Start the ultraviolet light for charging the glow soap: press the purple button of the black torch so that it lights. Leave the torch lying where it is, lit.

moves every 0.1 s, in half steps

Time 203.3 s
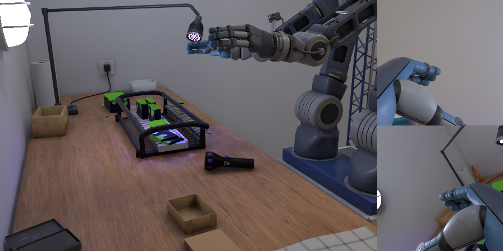C517 R506533579415504447447488584081t513490603i518589604m503590605r489590602e631500577 L515518462403514519523541589080t513510603i518411604m503411605r489410602e637495502

R502498500 L502498500
Lt506497501i500497499m500499500
Lt531478501i501492497m500492499r500497499
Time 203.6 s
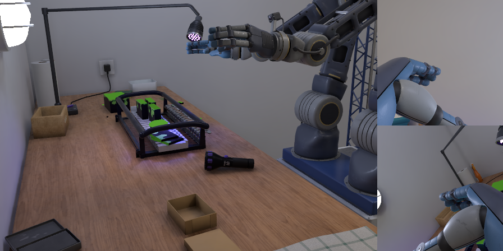C517 R506533579415504447447488584081t513490603i518589604m503590605r489590602e631500577 L515518462403514519523540589080t514510604i518411604m503410605r489410602e637495502

Lt549452489i503479488m500481496r499489496
Lt544430472i504473481m500470487r497477487
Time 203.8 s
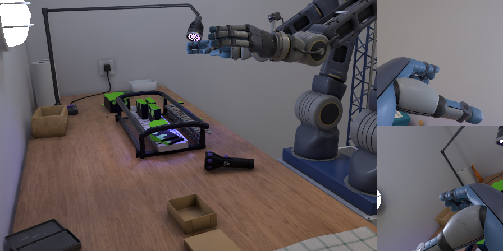C517 R506533579415504447447488584081t513490603i518589604m503590605r489590602e631500577 L515518462403514519523540589077t541493604i519403601m503402604r489406601e637495502

Lt511424460i504477481m500471483r496474483
Lt489445468i502486486m500484489
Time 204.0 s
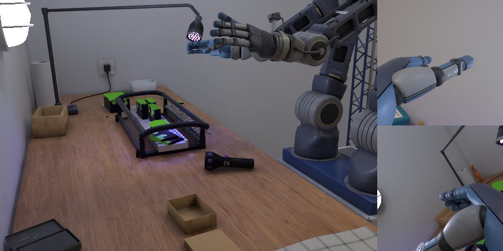C517 R506533579415504447447488584081t513490603i518589604m503590605r489590602e631500577 L515518462403514519523540589049t567445581i521385588m503382595r487389592e637495502

Li501497497m500492493r499492493
Lt489490495i499501501r499497497
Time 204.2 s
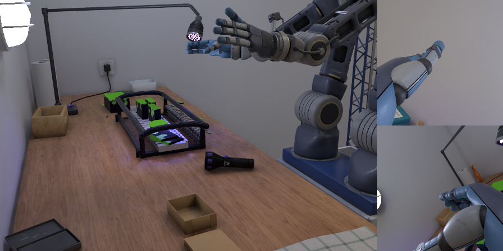C517 R506533579415504447447488584081t513490603i518589604m503590605r489590602e631500577 L515518462403514519523540589027t554418566i522382585m503375590r486381585e637495502

Lt495504504i494521516m500515510r500508507
Lt493517509i492549523m500561514r502541517
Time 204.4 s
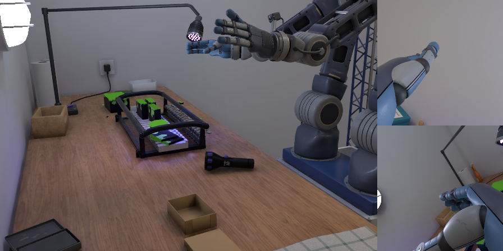C517 R506533579415504447447488584081t513490603i518589604m503590605r489590602e631500577 L515518462403514519523540589022t550417566i520386589m503377591r485382585e637495502

Lt485529509i494567517m501585486r505576500
Lt475537500i497555506m502569463r506574468
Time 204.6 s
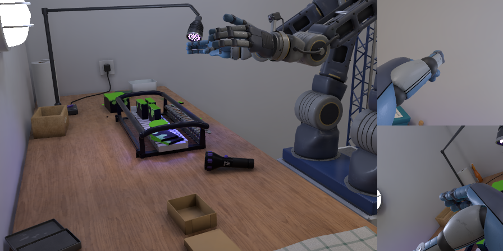C517 R506533579415504447447488584081t513490603i518589604m503590605r489590602e631500577 L515518462403514519523540589000t543430574i514424607m503431603r488421601e637495502

Lt477530495m502532460r504545455
Lt483521494i501514497m501507480
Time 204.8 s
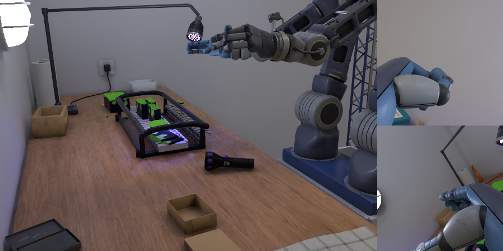C517 R506533579415504447447488584081t513490603i518589604m503590605r489590602e631500577 L515518462403514519523540589000t527452571i514453606m505462569r491465568e637495502

Lt491511497
Li501504499m500500498
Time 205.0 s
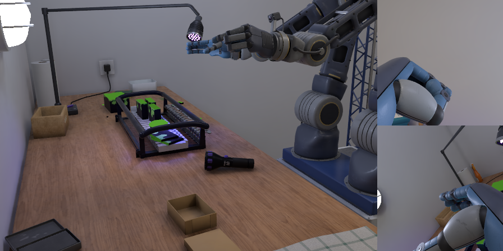C517 R506533579415504447447488584081t513490603i518589604m503590605r489590602e631500577 L515518462403514519523540589000t520461568i514457605m505463564r492466557e637495502

L498502514494506499500t498502499i500501500m500500499r500500499
L492508533485514495500t499501499i500501500
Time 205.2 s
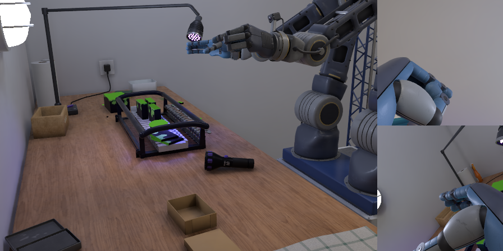C517 R506533579415504447447488584081t513490603i518589604m503590605r489590602e631500577 L515518463403514520524542587000t518462568i515459605m505463563r492466556e637495502

L487520553475522494500i500501500
L482530572465530492500
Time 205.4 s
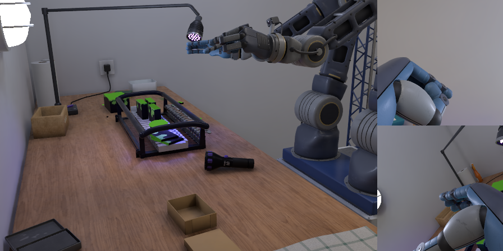C517 R506533579415504447447488584081t513490603i518589604m503590605r489590602e631500577 L513520468405519526532549581000t518463567i515459605m505463563r492466556e636495501

L482538582461534489500
L488546583459536489500
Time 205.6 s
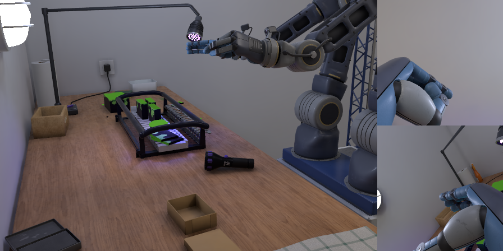C517 R506533579415504447447488584081t513490603i518589604m503590605r489590602e631500577 L511525478410527534544559568000t518463567i515459605m505463563r492466556e634495500

L494556580459536489500
L499562579459536489500
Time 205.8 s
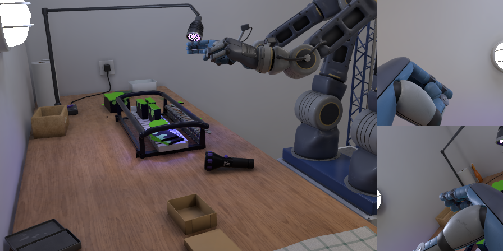C517 R506533579415504447447488584081t513490603i518589604m503590605r489590602e631500577 L510531487417537541555566551000t518463567i515459605m505463563r492466556e631495499

L501566575459536489500
L506570570461536489500
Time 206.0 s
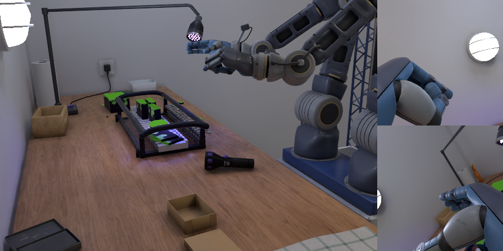C517 R506533579415504447447488584081t513490603i518589604m503590605r489590602e631500577 L511539495424547545563570533000t518463567i515459605m505463563r492466556e628495498

L511576565462536487500
L516580560462534487500
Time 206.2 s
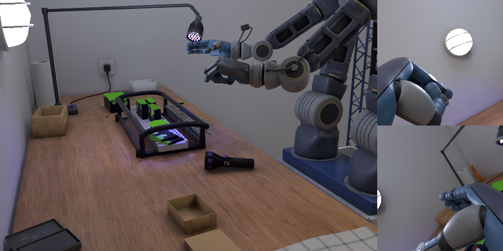C517 R506533579415504447447488584081t513490603i518589604m503590605r489590602e631500577 L512548503433557548569571513000t518463567i515459605m505463563r492466556e624495497

L520582552461534489500
L523586546463534490500
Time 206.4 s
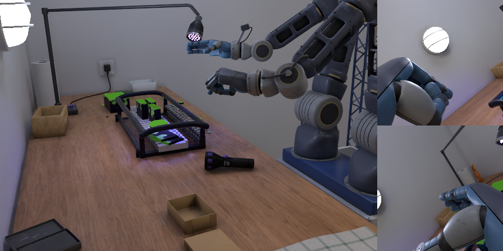C517 R506533579415504447447488584081t513490603i518589604m503590605r489590602e631500577 L514558508441566546573568494000t518463567i515459605m505463563r492466556e620495497

L527588541463534490500
L530590536463532490500
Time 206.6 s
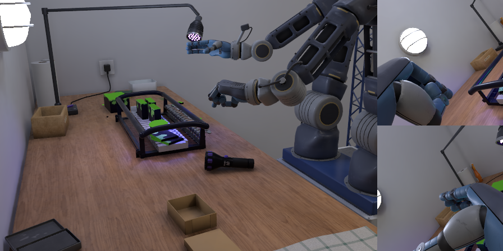C517 R506533579415504447447488584081t513490603i518589604m503590605r489590602e631500577 L517568513450575543573563475000t518463567i515459605m505463563r492466556e616495496

L532586528465530490500
L529578519469528491500
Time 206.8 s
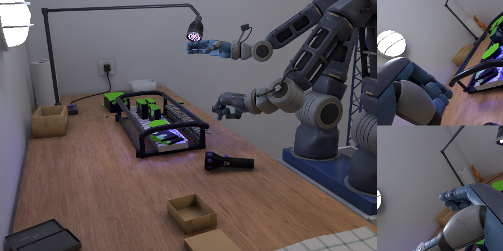C517 R506533579415504447447488584081t513490603i518589604m503590605r489590602e631500577 L521578516457582538571556459000t518463567i515459605m505463563r492466556e612496495

L526564513475524494500
L521548508481516495500
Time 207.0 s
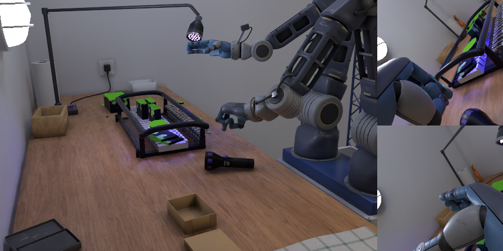C517 R506533579415504447447488584081t513490603i518589604m503590605r489590602e631500577 L524586517463587533568550446000t518463567i515459605m505463563r492466556e608496494

L513528504489510496500
hold
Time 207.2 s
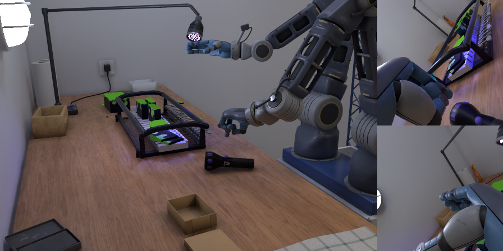C517 R506533579415504447447488584081t513490603i518589604m503590605r489590602e631500577 L525589518466589531567546441000t518463567i515459605m505463563r492466556e606497494

L502500498498500500500
hold
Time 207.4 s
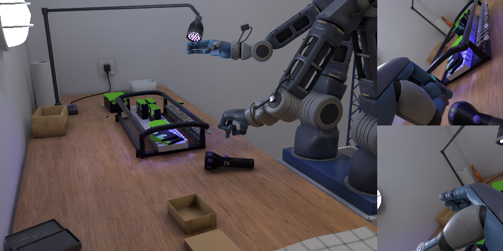C517 R506533579415504447447488584081t513490603i518589604m503590605r489590602e631500577 L525590517466589530567546441000t518463567i515459605m505463563r492466556e606497494

hold
L500506500
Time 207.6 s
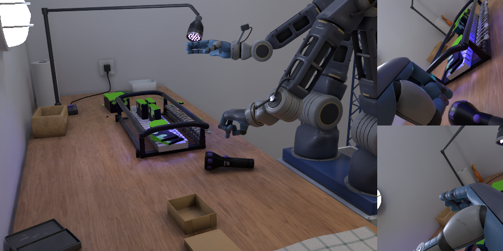C517 R506533579415504447447488584081t513490603i518589604m503590605r489590602e631500577 L525590517466589530567545441000t518463567i515459605m505463563r492466556e606497494

L497520495
L495532493
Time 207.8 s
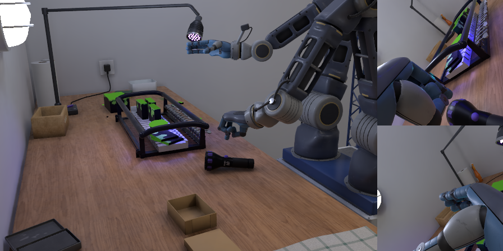C517 R506533579415504447447488584081t513490603i518589604m503590605r489590602e631500577 L525592517466589530567545441000t518463567i515459605m505463563r492466556e604497494

L497540493
L499538496
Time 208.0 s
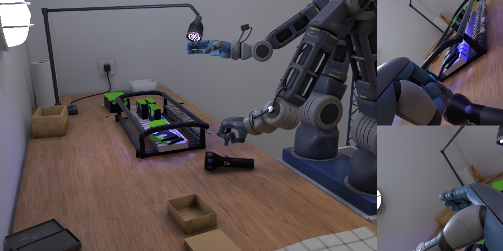C517 R506533579415505447447488584081t513490603i518589604m503590605r489590602e631500577 L524596516466589530567545441000t518463567i515459605m505463563r492466556e599499493

L500530498
L502520500
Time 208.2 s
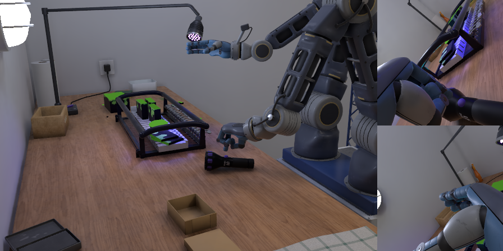C517 R506533579415505447447488584081t513490603i518589604m503590605r489590602e631500577 L524600516466589530567546441000t518463567i515459605m505463563r492466556e595500492

L502516500
L502514500
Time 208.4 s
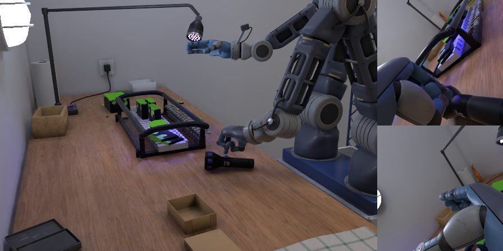C517 R506533579415504447447488584081t513490603i518589604m503590605r489590602e631500577 L524602516466589530567545441000t518463567i515459605m505463563r492466556e593501491

L502512500
L502508500
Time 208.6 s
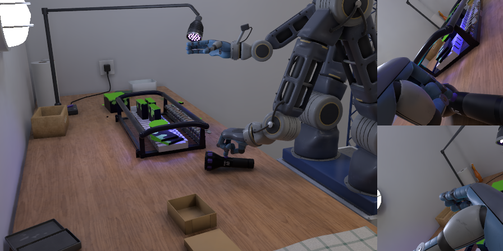C517 R506533579415504447447488584081t513490603i518589604m503590605r489590602e631500577 L524603516466589530567546441000t518463567i515459605m505463563r492466556e591502491

L502506500
L502506500
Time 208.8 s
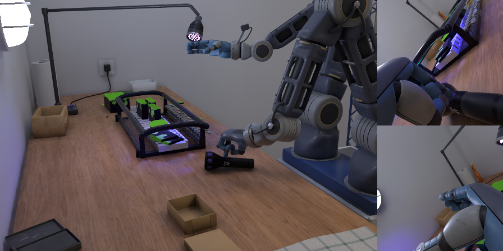C517 R506533579415504447447488584081t513490603i518589604m503590605r489590602e631500577 L524604516466589530567546441000t518463567i515459605m505463563r492466556e590502491

Li500501500
hold
hold
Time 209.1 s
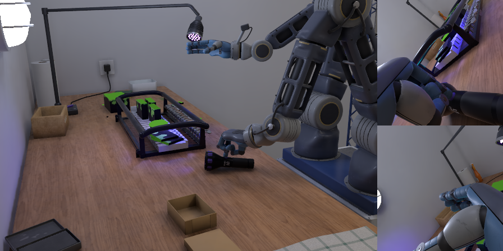C517 R506533579415504447447488584081t513490603i518589604m503590605r489590602e631500577 L524604516466589530567546441000t518463567i514459605m505463563r492466556e590502491

L504480501
L506452499
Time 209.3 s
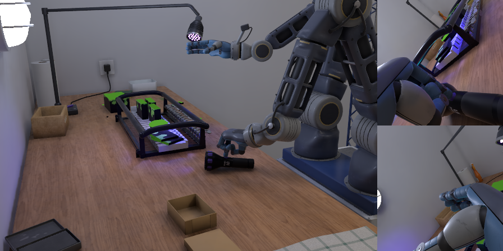C517 R506533579415505447447488584081t513490603i518589604m503590605r489590602e631500577 L524603516466589530567545441000t518463567i514459605m505463563r492466556e592501491

L514422498
L527402496
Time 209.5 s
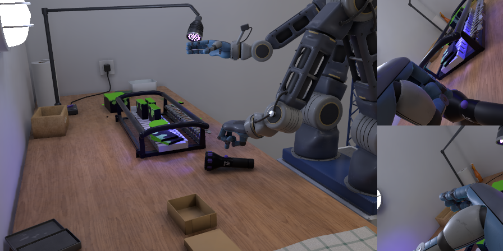C517 R506533579415504447447488584081t513490603i518589604m503590605r489590602e631500577 L525595516466589530567545441000t518463567i515460605m505463563r492466556e601498493

L544398493
L554408491
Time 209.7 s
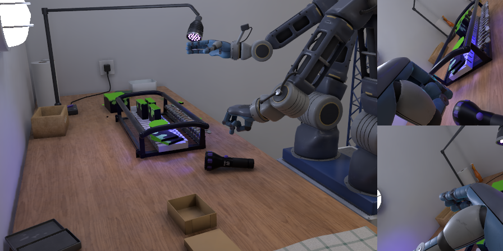C517 R506533579415504447447488584081t513490603i518589604m503590605r489590602e631500577 L530584515466589530567545441000t518463567i515460605m505463563r492466556e615495495

L554432491
L546456494
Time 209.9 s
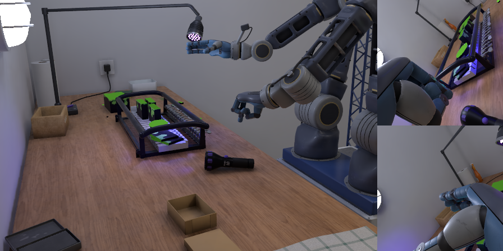C517 R506533579415504447447488584081t513490603i518589604m503590605r489590602e631500577 L535576514466589530567545441000t518463567i515460605m505463563r492466556e627495498

L525478496
L508492499
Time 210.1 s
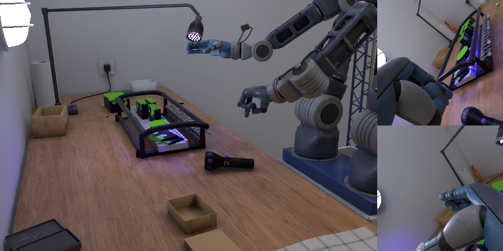C517 R506533579415504447447488584081t513490603i518589604m503590605r489590602e631500577 L538573513466589530567545441000t518463567i515460605m505463563r492466556e632495499

hold
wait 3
L502496500
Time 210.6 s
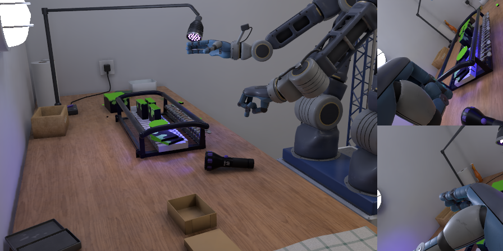C517 R506533579415504447447488584081t513490603i518589604m503590605r489590602e631500577 L539573513466589530567545441000t518463567i515460605m505463563r492466556e632495499

hold
hold
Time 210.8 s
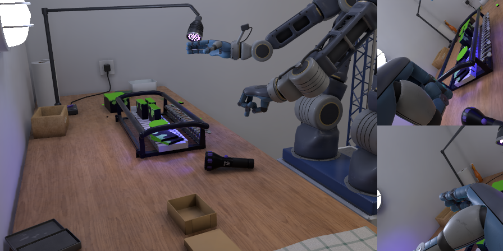C517 R506533579415504447447488584081t513490603i518589604m503590605r489590602e631500577 L539573513466589530567545441000t518463567i515460605m505463563r492466556e632495499

hold
hold
